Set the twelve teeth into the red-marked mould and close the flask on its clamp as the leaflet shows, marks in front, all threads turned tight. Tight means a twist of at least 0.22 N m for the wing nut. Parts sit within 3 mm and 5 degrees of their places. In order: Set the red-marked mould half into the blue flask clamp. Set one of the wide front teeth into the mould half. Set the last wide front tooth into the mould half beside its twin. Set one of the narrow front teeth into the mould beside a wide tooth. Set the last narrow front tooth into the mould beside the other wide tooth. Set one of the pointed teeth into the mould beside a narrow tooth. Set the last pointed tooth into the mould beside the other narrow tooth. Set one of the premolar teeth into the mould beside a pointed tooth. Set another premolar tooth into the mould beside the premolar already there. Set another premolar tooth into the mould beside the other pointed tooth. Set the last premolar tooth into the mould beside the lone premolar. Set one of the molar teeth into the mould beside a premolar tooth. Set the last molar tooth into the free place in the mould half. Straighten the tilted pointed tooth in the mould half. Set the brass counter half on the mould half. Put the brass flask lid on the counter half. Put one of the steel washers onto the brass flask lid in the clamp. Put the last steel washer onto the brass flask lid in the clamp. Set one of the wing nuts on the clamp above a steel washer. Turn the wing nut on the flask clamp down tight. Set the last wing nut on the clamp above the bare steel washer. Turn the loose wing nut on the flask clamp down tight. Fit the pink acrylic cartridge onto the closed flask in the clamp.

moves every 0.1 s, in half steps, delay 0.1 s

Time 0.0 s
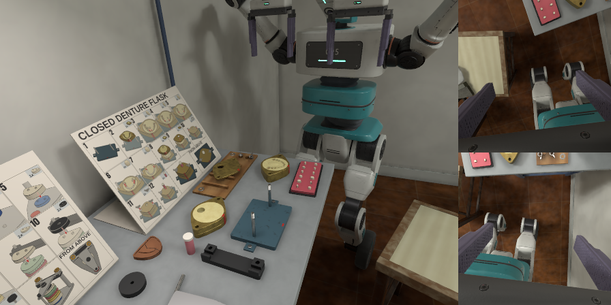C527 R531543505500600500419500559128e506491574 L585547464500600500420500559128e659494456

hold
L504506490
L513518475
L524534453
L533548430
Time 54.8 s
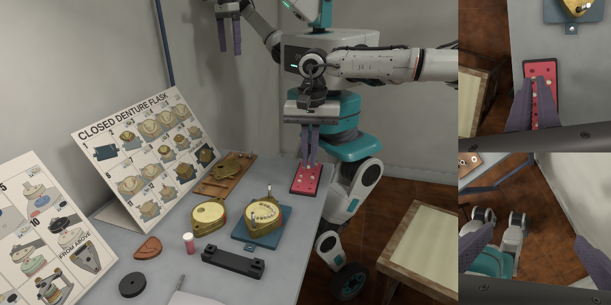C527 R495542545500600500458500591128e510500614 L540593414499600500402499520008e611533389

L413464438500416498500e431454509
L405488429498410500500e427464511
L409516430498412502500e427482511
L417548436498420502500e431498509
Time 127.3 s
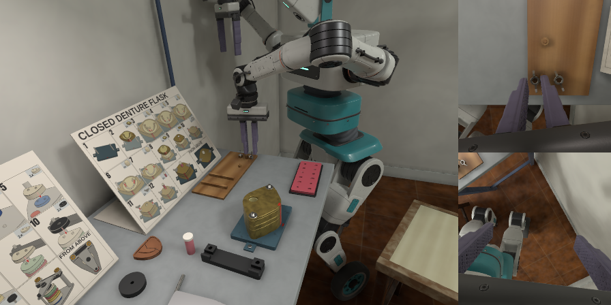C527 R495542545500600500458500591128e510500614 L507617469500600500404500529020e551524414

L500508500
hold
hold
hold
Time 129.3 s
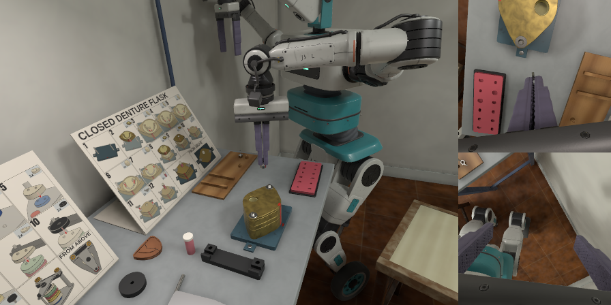C527 R495542545500600500458500591128e510500614 L514597411500600501400500505003e587525393

L509508432498492500500e516510493
L504508460
L501506482498498500500
hold
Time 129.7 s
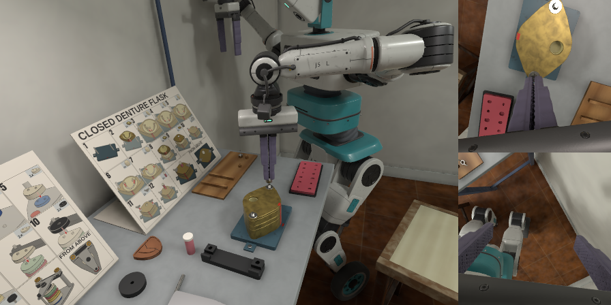C527 R495542545500600500458500591128e510500614 L515598400500600500400500501003e590527392

L500500500
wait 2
L500504500
L500510500
L500512500
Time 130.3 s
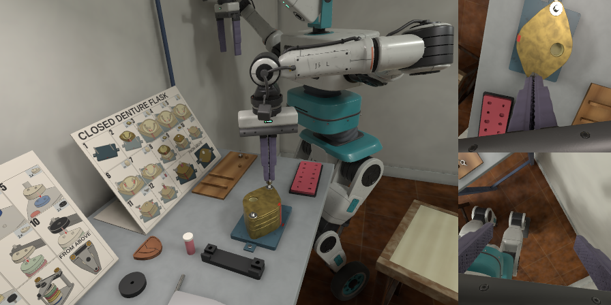C527 R495542545500600500458500591128e510500614 L515599400500600500400500501003e590527392

L500508500
L500504500
hold
L500502500
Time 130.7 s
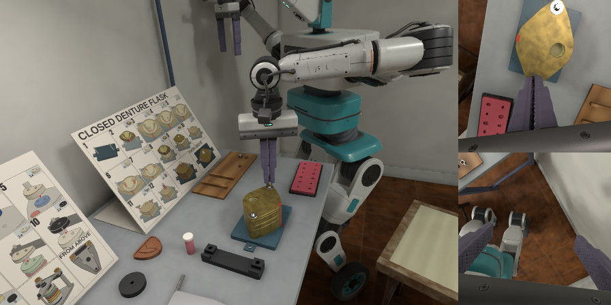C527 R495542545500600500458500591128e510500614 L515600400500600500400500501003e590528392

hold
L500502500500504500500
L500502500500528500500
L500500500498556500500
L500500500500584500500
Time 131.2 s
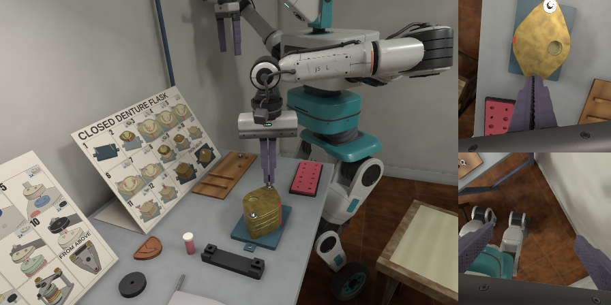C527 R495542545500600500458500591128e510500614 L515600400500600500403500522003e590529392

L500500500500604500500e500506498
L500500500500612500500
L500500500500616500500e498502500
L500500500500616500500
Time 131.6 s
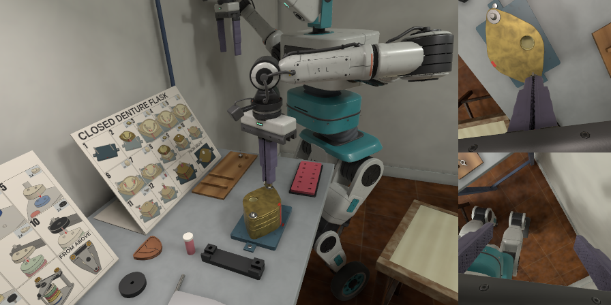C527 R495542545500600500458500591128e510500614 L515600400500600500451500587003e590530391

L500498500500608500526
L500498500500566500500
L500498500500522500500
L500498500500504500500
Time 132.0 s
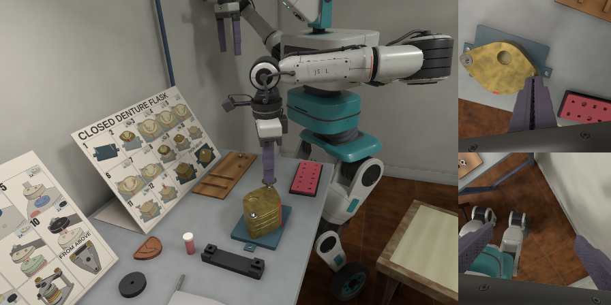C527 R495542545500600500458500591128e510500614 L515600400500600500501500600003e590532391

hold
hold
hold
hold
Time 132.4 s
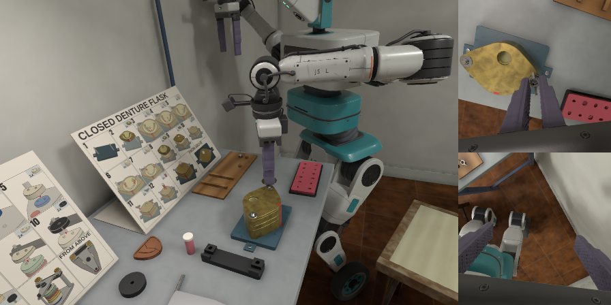C527 R495542545500600500458500591128e510500614 L515600400500600500501500600029e590532391

L500500500500500500509
L500502506
L497502514500498500500
L483500515500490500500
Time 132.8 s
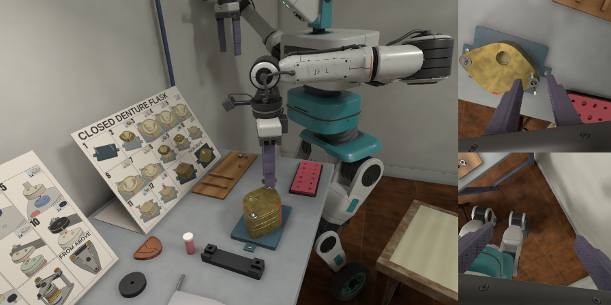C527 R495542545500600500458500591128e510500614 L515600401500600500500500600038e589531391

L469500511500482500500
L467500512500480500500
L475500519500478500500e473488511
L489500521500478500500
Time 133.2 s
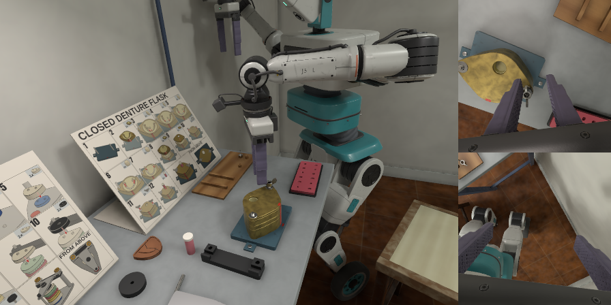C527 R495542544500600500458500591128e510500614 L508600405500600500483500599039e583530393

L501500526500478502500
L515500527500478500500
L525500521502478500500
L531500512502478500500
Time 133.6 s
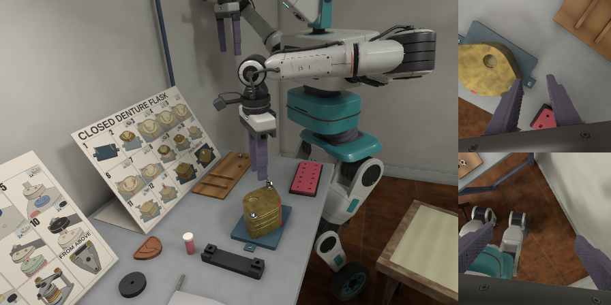C527 R495542545500600500458500591128e510500614 L510600409499600499469500595039e584529393

L536502510502478498500
L530500495500478498500
L521500485500478500500
L509502476500478500500
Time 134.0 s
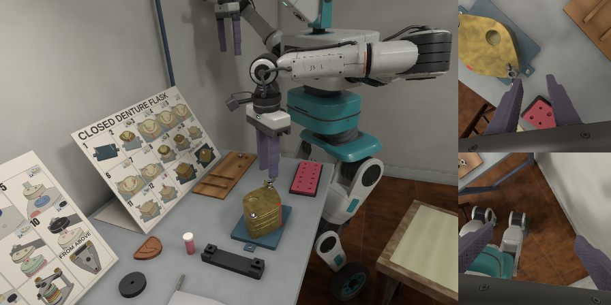C527 R495543545500600500458500591128e510500614 L516600408499600500452500588037e590530391

L503502470500478498500
L490502465500478498500
L476500465500478500500e482492505
L467500470498478500500
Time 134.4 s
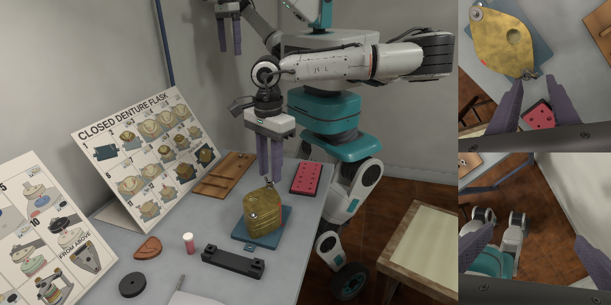C527 R495542545500600500458500591128e510500614 L514600401500600500437500578038e589530391

L461500478498478500500
L462502490500478500500
L468500500500478502500
L477500511500480502500
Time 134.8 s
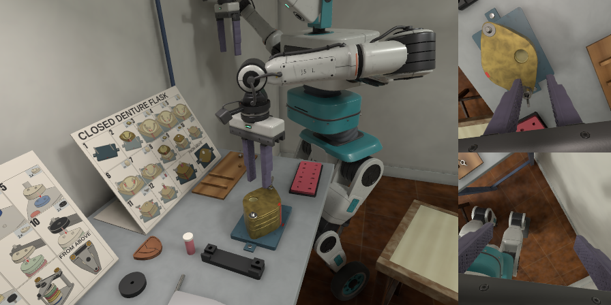C527 R495542545500600500458500591128e510500614 L507601400501600500426500568039e582529393

L483500521500480502500
L495500528500478502500
L506500532500478500500
L517500529500478500500
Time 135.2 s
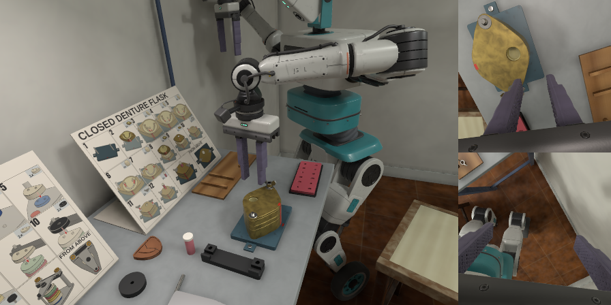C527 R495542544500600500458500591128e510500614 L506601405500600500415500553038e580528394

L523500527500478500500e518488499
L525500513500478500500
L526500501500478500500
L523500489502478500500
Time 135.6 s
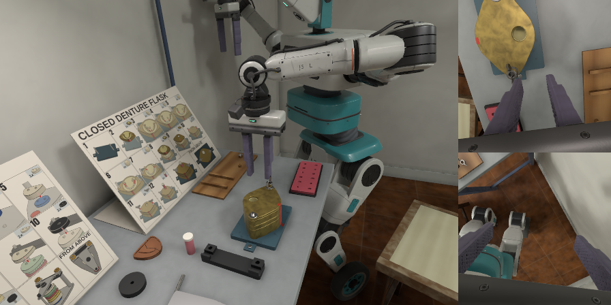C527 R495542545500600500458500591128e510500614 L510601408499600499408499540037e585527393

L521502479502478498500
L514502467500478498500
L504500458500478498500
L494500454498478498500
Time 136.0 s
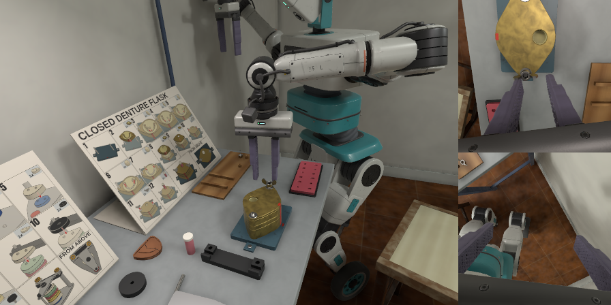C527 R495542545500600500458500591128e510500614 L513601401500600501402500521038e588528392

L484502455498478500500
L477502469498480500500
L475500481498480500500
L474498495500478500500
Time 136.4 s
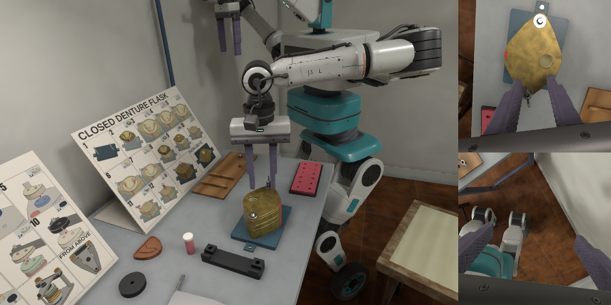C527 R495542545500600500458500591128e510500614 L509601395501600500400501507039e584528393

L474500507500478502500
L479500519500478502500
L485500529500478502500e488488507
L492500534500478502500
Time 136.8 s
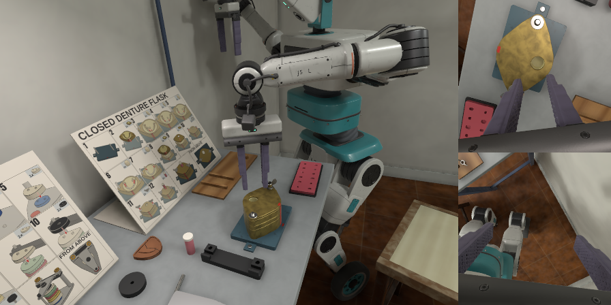C527 R495542544500600500458500591128e510500614 L505601399500600500401500488038e580527395

L500500536500480500500
L511500527500480500500
L519500517500478500500
L526500505500478500500
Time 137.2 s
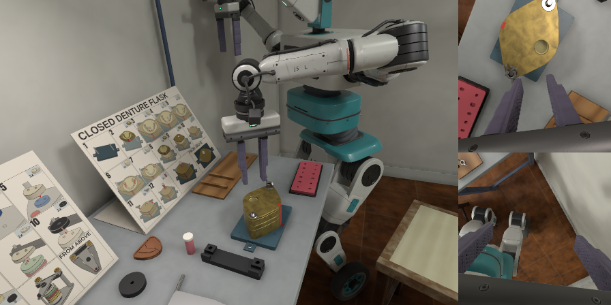C527 R495542545500600500458500591128e510500614 L507601403499600499403499474037e581526395

L530500495502478498500
L531502481502478498500
L528502469500478500500
L524502461500478498500
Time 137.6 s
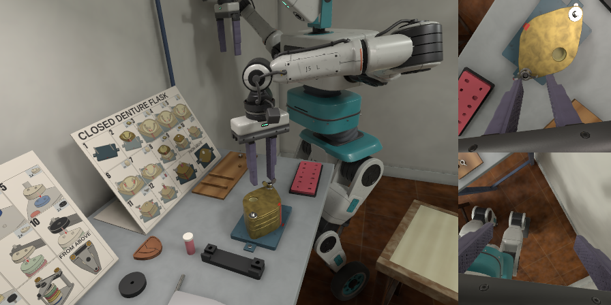C527 R495542545500600500458500591128e510500614 L512601401499600500409499458038e587527393

L516502457500478498500e514500497
L504502460500478500500
L493500470498478500500
L483500479498478500500
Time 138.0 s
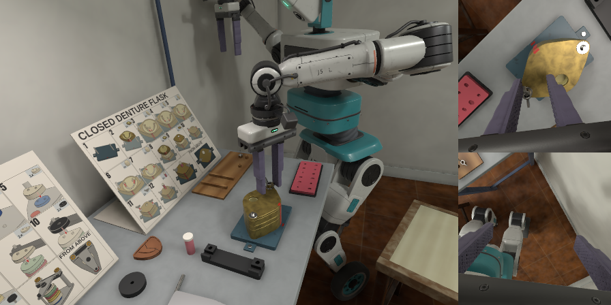C527 R495542545500600500458500591128e510500614 L514602393500600500418500443039e589527392

L475500489498478500500
L470500501500480500500
L469500513500480502500
L475500523500478502500
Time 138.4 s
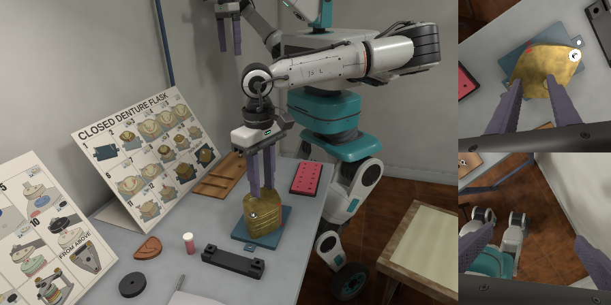C527 R495542545500600500458500591128e510500614 L508602393500600500430500429038e583527394

L481500529500478500500
L491500530500478500500
L503500524500478500500e502488504
L517500519500478500500
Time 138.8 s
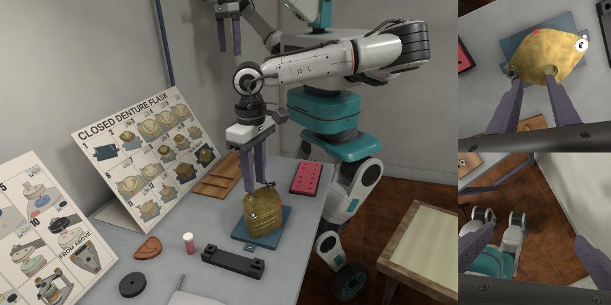C527 R495542544500600500458500591128e510500614 L507602398500600499443500418037e581525395

L525500515500478500500
L536500506502478500500
L538500496502480500485
L530500501500488498500
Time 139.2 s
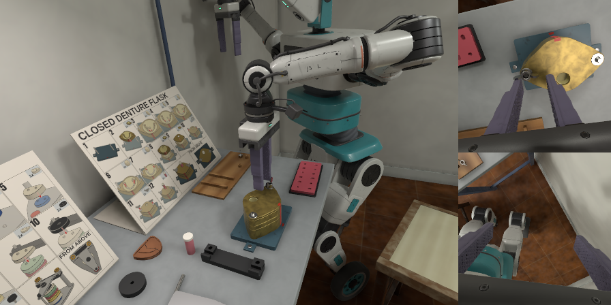C527 R495542545500600500458500591128e510500614 L513602399499600500456500410038e587525393

L518502507500496498463
L506500506
hold
hold
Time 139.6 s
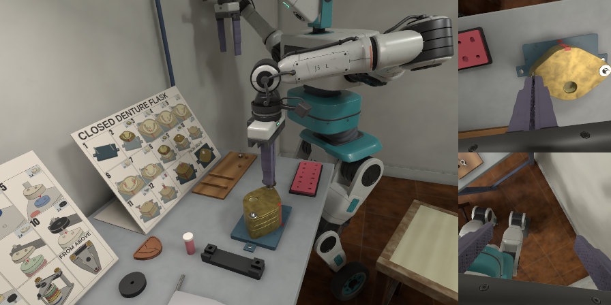C527 R495542545500600500458500591128e510500614 L515602400500600500457500410003e589525393

hold
hold
L500500500500532500500
L500500500500562500500
L500500500500574500500e500502500
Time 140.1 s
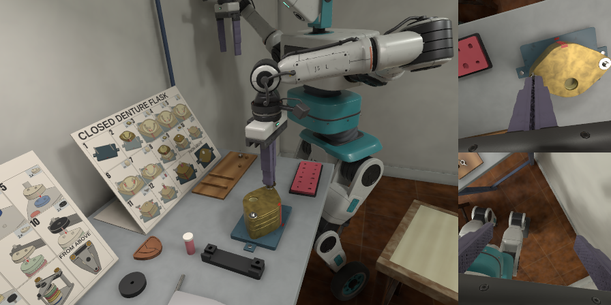C527 R495542545500600500458500591128e510500614 L515602400500600500437500422003e589526393

L500500500500574500500
L500500500500574500500
L500500500500574500500
L500500500500574500500
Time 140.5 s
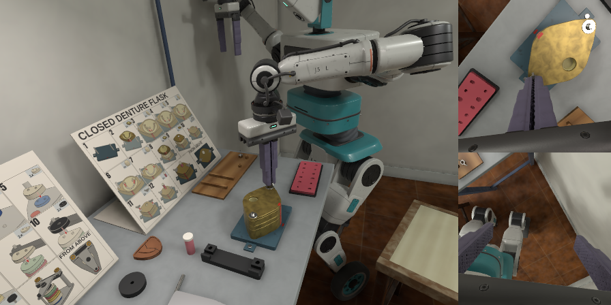C527 R495542545500600500458500591128e510500614 L515602400500600500405500468003e589527392

L500500500500572500500e500500500
L500500500500562500500
L500500500500554500500
L500500500500550500500
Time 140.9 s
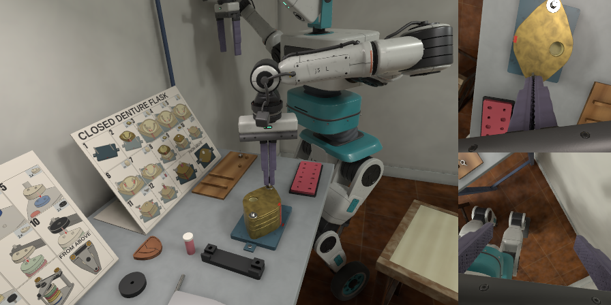C527 R495542545500600500458500591128e510500614 L515602400500600500401500516003e590528392

L500500500500550500500
L500500500500550500500
L500500500500548500500
L500500500500532500500
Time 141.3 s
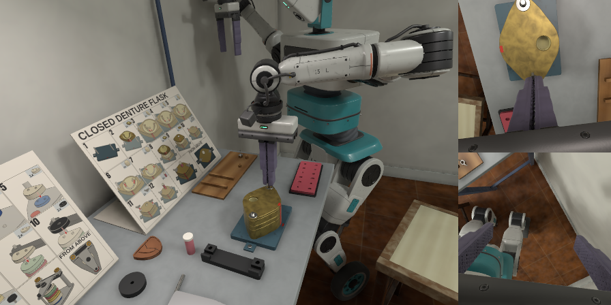C527 R495542545500600500458500591128e510500614 L515602400500600500414500551004e590529391

hold
hold
L500500500500504500516
hold
hold
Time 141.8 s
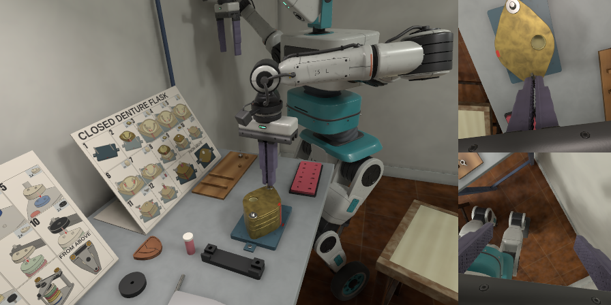C527 R495542545500600500458500591128e510500614 L515602400500600500415500553005e590530391

hold
L500496500
L498484504500500500500e498486504
L495472516500496500500
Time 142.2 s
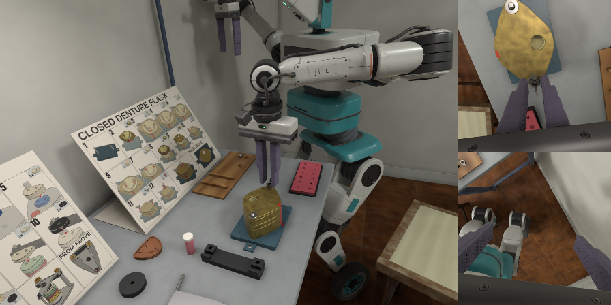C527 R495542545500600500458500591128e510500614 L515601400500600500416500554020e589528392

L488474549500488500500
L480486585500482500500
L473494607500476500500e451474524
L470498617500474500500e440468531
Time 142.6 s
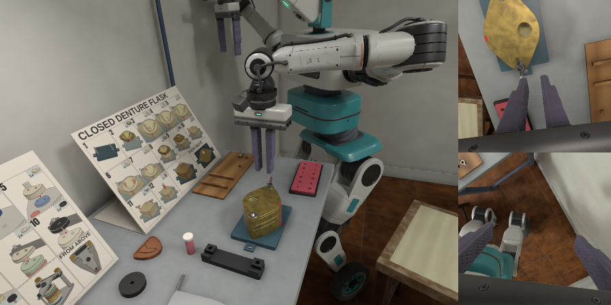C527 R495542545500600500458500591128e510500614 L512597414500600500411500545020e582524395

L470498621500472500500e434470537
L470498621502472500500e432474541
L470504621502474500500e430478549
L470510619502474500500e429480555
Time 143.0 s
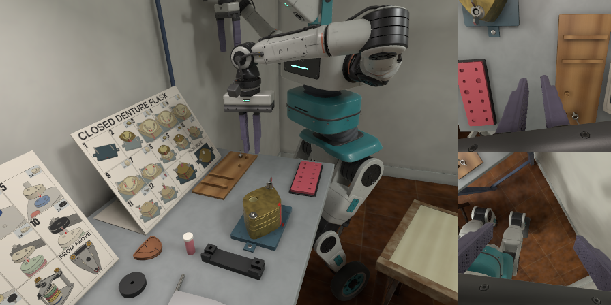C527 R495542545500600500458500591128e510500614 L505596440500600499403500525020e567517405

L472522617502472500500
L473532613502474502500
L477550593502480502500
L481562567502484502500
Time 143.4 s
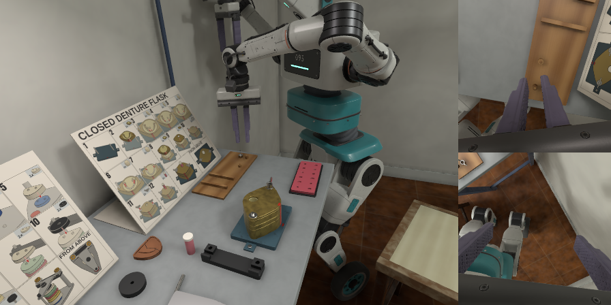C527 R495542545500600500458500591128e510500614 L499604468500600499400500505020e551517418

L490556536502490500500e467518526
L495540514
L498520502
L500508500500500502500
